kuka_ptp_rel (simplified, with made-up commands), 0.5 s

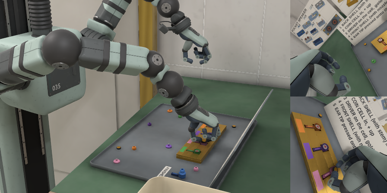R joints 116 5 57 76 37 -7 -43, 600 42 20, 0 0 -100, 83 55 0, 4, tips 14 26 90, 15 49 92, 5 36 58, -8 34 52. L joints 167 33 36 120 62 -14 -1, 462 252 167, -1 -1 -100, -94 -34 2, 10, tips 14 -23 91, 14 -56 92, 5 -36 62, -8 -34 55. Torso joints 518. Base. Camera 1019 -879 549, -52 78 -36, 84 55 -1

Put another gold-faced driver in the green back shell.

R: PTP_REL {A1 3.96, A2 7.76, A3 -0.08, A4 11.97, A5 -2.76, A6 -0.10, A7 -4.47}
R: GRIP(11.0)
R: SET_thumb({thumb_x 0.0, thumb_y -2.8, thumb_z -0.2})
R: SET_index({index_x -0.9, index_y 6.4, index_z -0.1})
R: SET_middle({middle_x 0.1, middle_y 0.0, middle_z 2.3})
R: SET_ring({ring_x 0.0, ring_y 0.0, ring_z 2.1})
L: PTP_REL {A1 0.03, A2 -0.03, A3 0.03, A4 0.04, A5 0.02, A6 -0.02, A7 0.06}
